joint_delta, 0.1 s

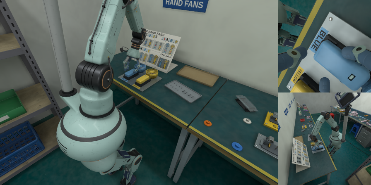R joints -23 27 105 6 63 18, 323 183 74, -42 -1 -91, 91 1 -42, 59, tips 0 -38 147, 33 19 147, -33 19 147. Torso joints 258. Base. Camera -263 -483 572, 56 54 -63, 70 -72 0

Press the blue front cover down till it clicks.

R502510501503490500499t500500500i500500500m500500500 B500500500
